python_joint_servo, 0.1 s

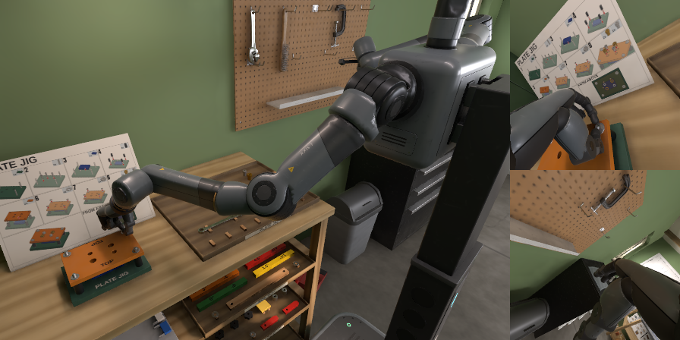R joints 49 105 -61 133 44 -97 105, 475 -469 359, -5 -36 -93, 49 -82 29, 96, tips 17 -13 122, 29 106 123, 6 107 125, -18 107 121. L joints 12 43 7 64 41 -49 -2, 559 626 76, 1 2 -100, -96 -29 -2, 2, tips 18 -32 109, 25 -56 110, 6 -45 64, -14 -43 57. Torso joints 845. Base. Camera -226 828 687, 64 -59 -49, -68 -74 1
right.servo_j([0.852, 1.828, -1.071, 2.327, 0.767, -1.702, 1.837])
right.gripper.move(0.096)
right.move_thumb(0.017, -0.013, 0.122)
right.move_index(0.029, 0.106, 0.123)
right.move_middle(0.006, 0.107, 0.125)
right.move_ring(-0.018, 0.107, 0.121)
left.servo_j([0.207, 0.759, 0.124, 1.124, 0.717, -0.854, -0.040])
left.gripper.move(0.002)
left.move_thumb(0.018, -0.032, 0.109)
left.move_index(0.025, -0.056, 0.110)
left.move_middle(0.006, -0.045, 0.064)
left.move_ring(-0.014, -0.043, 0.057)
torso.move(0.845)
base.move(0.000, 0.000, 0.000)

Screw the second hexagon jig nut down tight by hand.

right.servo_j([0.850, 1.832, -1.071, 2.328, 0.767, -1.697, 1.838])
right.move_index(0.029, 0.106, 0.124)
left.servo_j([0.200, 0.758, 0.127, 1.136, 0.722, -0.854, -0.044])
left.gripper.move(0.000)
left.move_thumb(0.020, -0.049, 0.100)
left.move_index(0.024, -0.039, 0.097)
left.move_middle(0.006, -0.045, 0.063)
left.move_ring(-0.013, -0.043, 0.057)
